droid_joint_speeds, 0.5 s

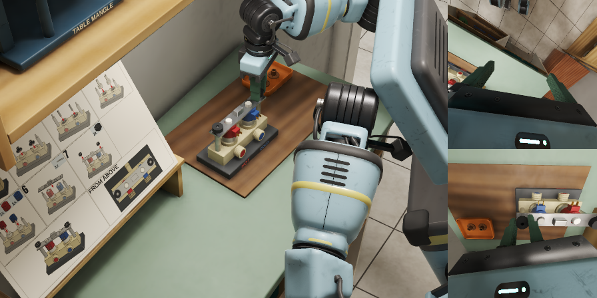R joints 134 47 -88 91 -81 101 -125, 549 -282 135, 0 0 -100, 17 99 0, 23. L joints 150 38 -68 116 131 -112 91, 331 155 301, 0 0 -100, 0 100 0, 110. Torso joints 346. Base. Camera 320 846 1110, 19 -68 -71, -97 -26 -1

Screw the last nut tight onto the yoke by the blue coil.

[0.08, 0.00, -0.11, 0.01, 0.04, -0.05, 2.08, 0.83, 0.00, 0.00, 0.00, 0.00, 0.00, 0.00, 0.00, 0.00, -0.002, 0.000, 0.000, 0.000]
